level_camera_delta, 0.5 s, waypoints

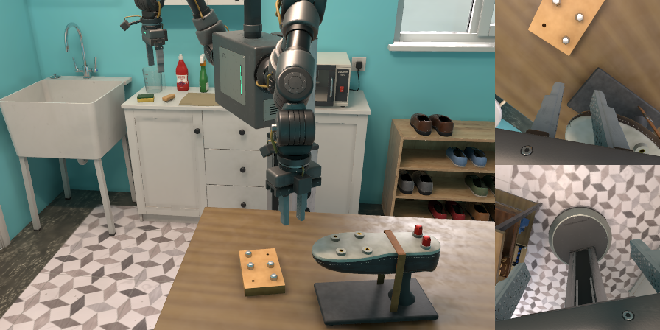R -311 328 1518, 0 100 0, -44 0 90, 110. L 92 522 860, 0 100 0, 90 0 44, 30. Camera 726, -1 42 91, 100 1 0

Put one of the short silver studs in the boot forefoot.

R501500500500500500500 L460597510500386500500
